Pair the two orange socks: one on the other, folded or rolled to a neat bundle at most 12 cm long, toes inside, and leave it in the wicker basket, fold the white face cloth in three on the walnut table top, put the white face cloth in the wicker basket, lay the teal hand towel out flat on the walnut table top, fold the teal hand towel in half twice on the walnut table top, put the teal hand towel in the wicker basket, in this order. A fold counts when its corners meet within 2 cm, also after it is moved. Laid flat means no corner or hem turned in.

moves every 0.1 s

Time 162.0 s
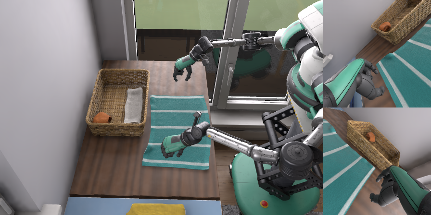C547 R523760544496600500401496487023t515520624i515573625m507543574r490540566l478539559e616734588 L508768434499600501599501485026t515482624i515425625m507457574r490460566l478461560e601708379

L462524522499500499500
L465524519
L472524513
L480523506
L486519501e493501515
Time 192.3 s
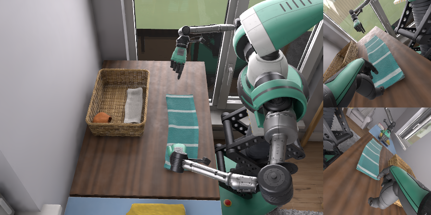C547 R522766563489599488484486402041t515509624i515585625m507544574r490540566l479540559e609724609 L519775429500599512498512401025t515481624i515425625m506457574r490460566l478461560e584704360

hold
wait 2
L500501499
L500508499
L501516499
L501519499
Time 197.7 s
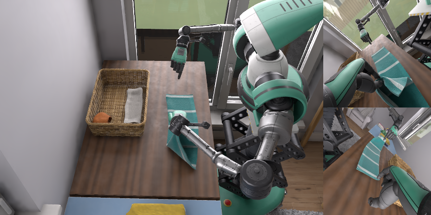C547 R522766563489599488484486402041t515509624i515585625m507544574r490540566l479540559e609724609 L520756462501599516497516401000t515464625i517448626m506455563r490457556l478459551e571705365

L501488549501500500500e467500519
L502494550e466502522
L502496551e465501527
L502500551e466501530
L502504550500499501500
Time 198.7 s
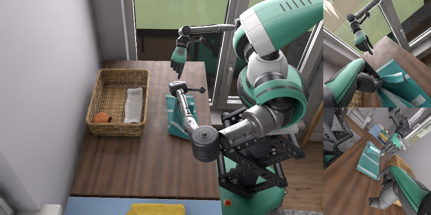C547 R522766563489599488484486402041t515509624i515585625m507544574r490540566l479540559e609724609 L522764514501599512497512401000t515464625i517448626m506455563r490457556l478458551e537708399

L501524538497500501500
L501524534497500500500
L501524531497500501500
L501524525497499501500
L500522518496499501500
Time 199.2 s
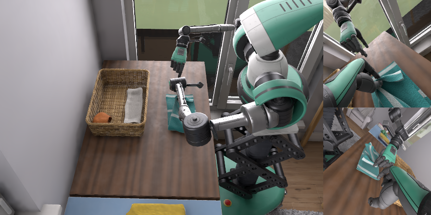C547 R522766563489599488484486402041t515509624i515585625m507544574r490540566l479540559e609724609 L522776530501600506498506400000t515464625i517448626m506455563r490457556l478458551e532713420

L500517511497500500500e499503519
L501512507498500500500
L500506503499500501500
hold
hold
hold
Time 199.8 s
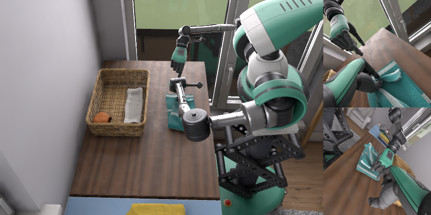C547 R522766563489599488484486402041t515509624i515585625m507544574r490540566l479540559e609724609 L523781533500600503498503400000t515464625i517448626m506455563r490457556l478458551e531714426

R500500503 L500499502t502475490i504524489
R500500505 L500500505t501484494i502514494m500501503r499501502l500500502
R501500507 L502500508t500498498i500497499m500502507r500503505l501501503
R501500507 L504500509t500506499i499488499m500501507r500501507l500501506
R500500506 L506499510t500508500i499488499m500500506r500501505l500501504
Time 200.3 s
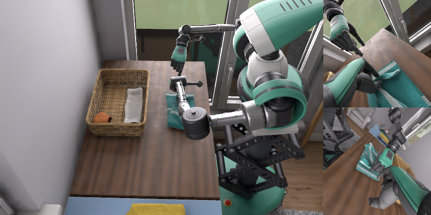C547 R522766565489599488484486402041t515509624i515585625m507544574r490540566l479540559e610725609 L523781536500600503498503400000t515464624i516444625m506457569r490459560l478459554e531715428

R500499506 L507499511t500509500i499489499m500500503
R500499506 L509500512t500504500i499496500m500500502r500500502l500500502
R501500506 L510500511t500501500m500500502r500500502
R501500507 L511500511t500499500m500500502r500500502
R500499507 L511500511m500500502r500500502l501500501
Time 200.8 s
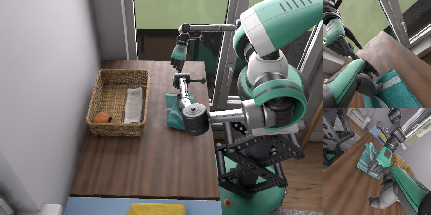C547 R522766569489599487484486402041t515509624i515585625m507544574r490540566l479540559e610725609 L528781542500600503498503400012t515472624i515435625m507457573r490459564l478460558e531715434

R500499506 L510499510i500501500
R500500506 L508499509t500499500r500501501
L505499505l500501501
hold
hold
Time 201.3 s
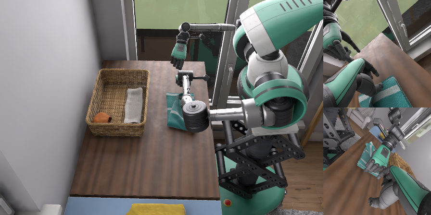C547 R522766571489599487484486402041t515509624i515585625m507544574r490540566l479540559e610725609 L531781545500600503498503400010t515471624i515435625m507457574r490460566l478461559e532715437

hold
Rt500507500i500494500 L500494500t500507500i500493500
Rt500513500i500488500 L500487500t500508500
Rt500504500i500496500 L500477499e496486497
R500499499t501508499i501493499m500500498r500500499l500500499 L500471496e496482493
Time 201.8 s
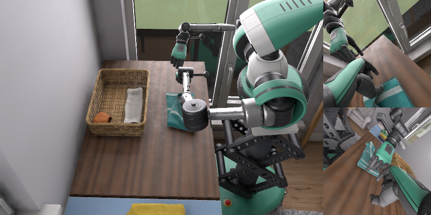C547 R522766571489599488484486402029t515517624i515577625m507544574r490540566l479540559e610726609 L531774545500600503497503400021t515478624i515429625m507457574r490460566l478461559e531713436

R500499497t500501500i500497500m500500501r500500501l500499500 L500472486500499500500
R500499494t500502500 L500477474501498500500
R500500491t500499500i500500501r500500501 L500484461501497499500
R500499490t500507499i500494499m500500499r500500499l500500499 L500489452501497499500
R500499489t500501500i500498500m499500500r500501500l501500500 L500492448500497500500e507492448
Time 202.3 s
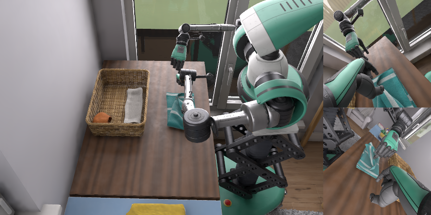C547 R522766567489599488484486402021t515521624i515572625m507544574r490540566l478539559e610725609 L531764527500600505502505400021t515479624i515428625m507457574r490460566l478461559e531707419

R500500489t500503500i500496500 L500494448500496500500e511491448
R500500491t500508499i501491499m500500498r500501498l500501499 L500495448500496499500e516493448
R500500492t500500501i500501500m500500501r500499500l500500501 L500495448500496499500e521494448
R500499494m500500501r500499500 L500497448500496499500e526495450
R500499496t500495501 L500500448500496500500e530496453
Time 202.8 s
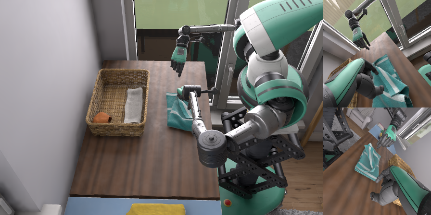C547 R522766563489599488484486402019t515523625i515571625m506543575r490540566l479539560e609725609 L531762499499600506510506401021t515479624i515428625m507457574r490460566l478461559e541703391

L500502449500496500500
L499503453499496499500
L499502465499496499500
L500502477
L500501489
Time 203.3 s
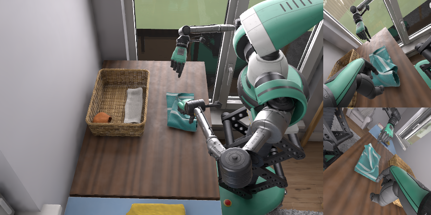C547 R522766563489599488484486402021t515521625i515572625m506543575r490540566l479539560e609725609 L531763480499600506516506401021t515479624i515428625m507457574r490460566l478461559e557703373

hold
hold
L500500502500503500500t500503500i500496500
L500501505500508500500t500509500i500491500
L501502509499513500500t500514500i500486500
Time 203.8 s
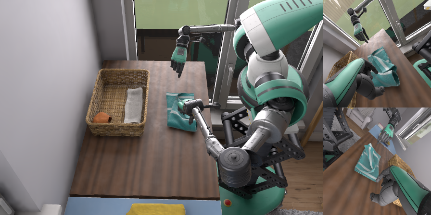C547 R522766563489599488484486402021t515521625i515572625m506543575r490540566l479539560e609725609 L531763481500600505508505400029t515483624i515422625m507457574r490460566l478461559e556703374

R500500500 L501502512499516500500
L501502512499518500500
L501503512499519501500e483501518
L501502513499519501500
L501502513499518500500
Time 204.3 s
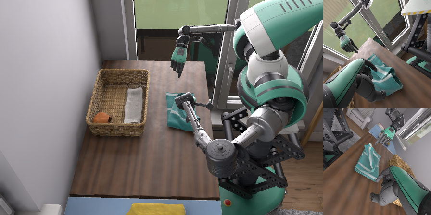C547 R522766563489599488484486402021t515521625i515572625m506543575r490540566l479539560e609725609 L532764488500600503474503403043t515493624i515414625m507457574r490460566l478461559e547704383

L502502512499518500500
L502502512499518500500
L502502513500518500500
L501502513500518500500
L502503512499518501500
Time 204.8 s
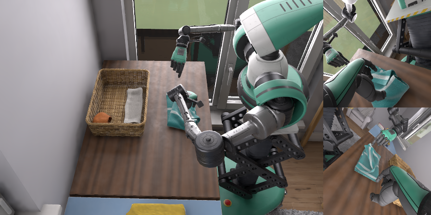C547 R522766563489599488484486402021t515521625i515572625m506543575r490540566l479539560e609725609 L533766494501600502443502418043t515493624i515414625m507457574r490460566l478461559e540708394

L502502512499519501500e487501526
L501502512499519500500e488500527
L501502512499518500500
L501505511499515501500
L501508509499512501500
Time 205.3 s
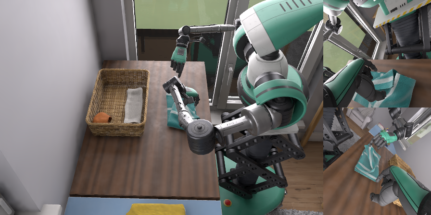C547 R522766563489599488484486402021t515521625i515572625m506543575r490540566l479539560e609725609 L533768501500600500420500440043t515493624i515414625m507457574r490460566l478461559e534709408

L501513505500507500500
L501517501
L500520499500500500500
L500519499
L501516500
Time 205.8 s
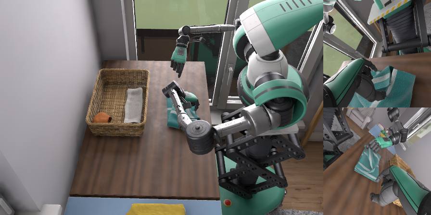C547 R522766563489599488484486402021t515521625i515572625m506543575r490540566l479539560e609725609 L534777501501600500418500443043t515493624i515414625m507457574r490460566l478461559e533714411

L500511500e500501502
L500506500e499499502
hold
hold
hold
hold
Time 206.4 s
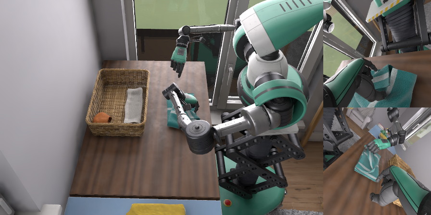C547 R522766563489599488484486402021t515521625i515572625m506543575r490540566l479539560e609725609 L534780501500600500418500443043t515493624i515414625m507457574r490460566l478461559e533714412

hold
L503499502t500493500i500507500
L505499503t500487500i500513500
L507500504t500487500i500513500
L507500504t501489500i500510500
L507500504t501497500i500504500
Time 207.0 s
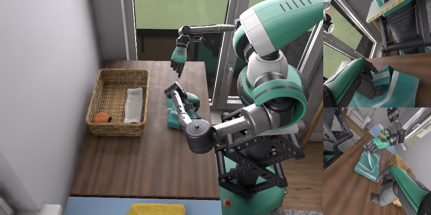C547 R522766563489599488484486402021t515521625i515572625m506543575r490540566l479539560e609725609 L536779503500600500418500443023t515480624i515427625m507457574r490460566l478461559e533715413

L507499504t500499500i500503500
L507499505t500498500
L506499505t500493499i501508499m500500499
L506500504t501484496i502516496m500500497r500500497l501500498
L507500504t502478494i503522494
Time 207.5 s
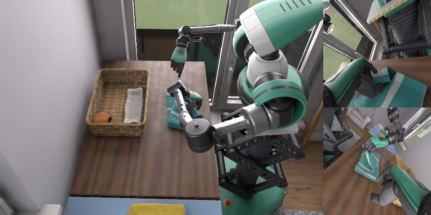C547 R522766563489599488484486402021t515521625i515572625m506543575r490540566l479539560e609725609 L539779505500600500418500443012t515473623i516436624m507457573r490460565l478461559e533715414

L507500504t501486496i501513496m500500497r500500497l501499497
L506500504t500497500i500502500m500500497r500500497
L504500502t499502501i499498501m500500497r500500497l501500498
Lt500503502i499497502m500500497r500500497l500500498
Lt500503502i499497502m500500497r500500497l500500498
